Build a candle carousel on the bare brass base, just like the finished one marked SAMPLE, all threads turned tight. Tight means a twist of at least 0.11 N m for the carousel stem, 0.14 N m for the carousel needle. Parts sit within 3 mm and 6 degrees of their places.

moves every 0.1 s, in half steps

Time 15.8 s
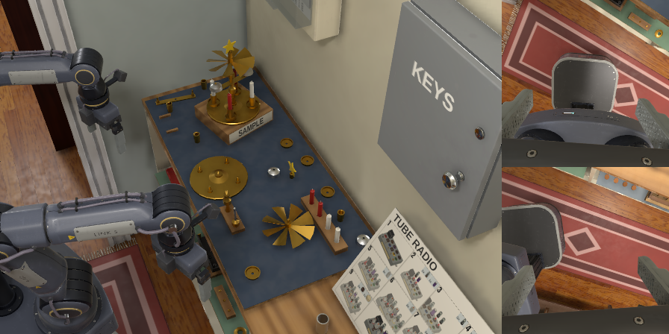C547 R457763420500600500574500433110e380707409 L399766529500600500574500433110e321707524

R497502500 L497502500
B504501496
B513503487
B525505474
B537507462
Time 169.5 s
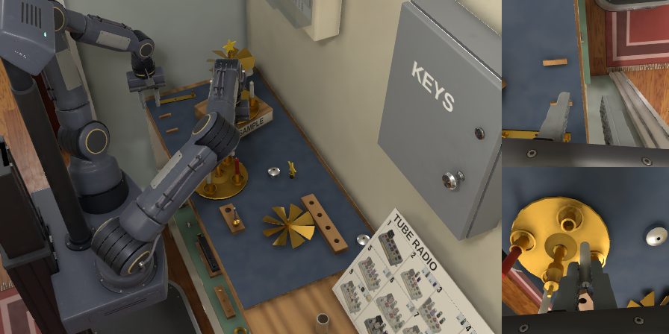C547 R474812574501598482600500505012e470744506 L410814617500600500403500476032e362708578

R471506527
R482506516
R492504506
hold
hold
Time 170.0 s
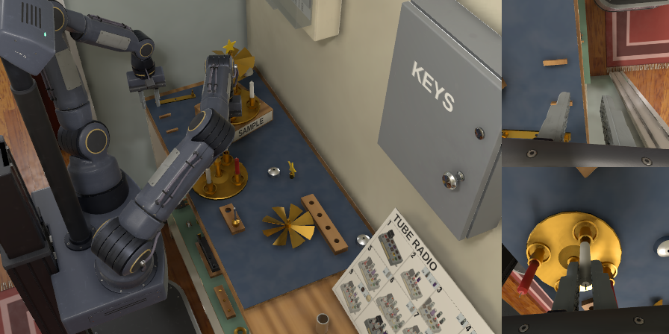C547 R470813578501598482600500505012e467746511 L411814617500600499403500476032e362708578

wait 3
R500502494
hold
hold
R500500497
hold
R499502499
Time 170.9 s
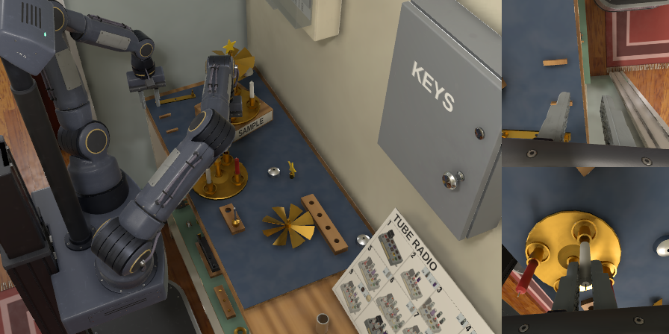C547 R470813578501598482600500505012e468746510 L411814617500600499403500476032e362708578

R499512499
R499522499
R500524497
R499522496
R499520496
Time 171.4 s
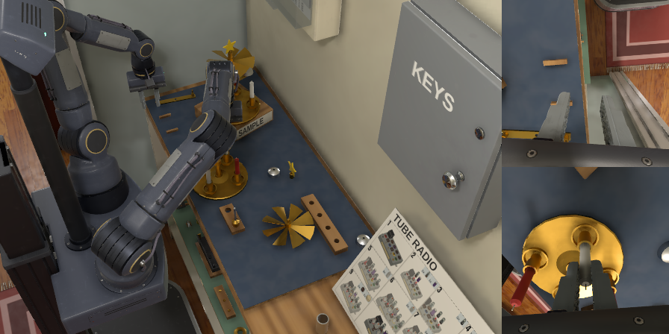C547 R470818578501598482600500505012e468748511 L411814617500600499403500476032e362708578

R500516497
R500510497
R499504499
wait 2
R500500497500500500510
hold
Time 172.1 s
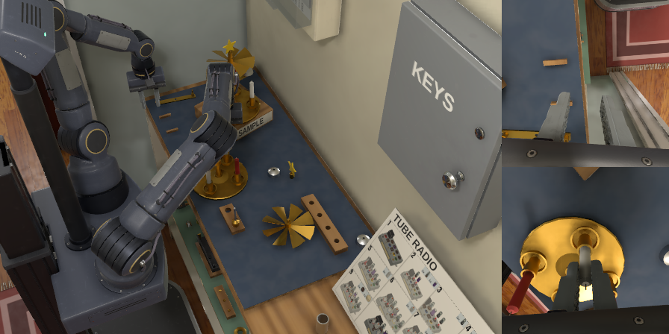C547 R470820578501598482600500505012e469748511 L411814617500600499403500476032e362708578

hold
R497502497
R497498497 L499500499500498500500
R500482497 L503500508500486500500
R500464497 L507502521500474500500
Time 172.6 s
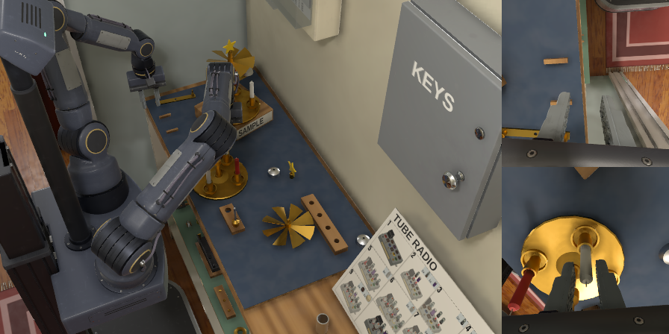C547 R470819578501598482600500505022e468748511 L411814617500600499403500475032e363708579

R499454499 L511510535500458500500
R499458496 L514518546501444499500
R501474484 L515524551503438500500
R505486472501500499500 L516526552501436501500
R508496452503500500500e522476452 L516526552500438500500
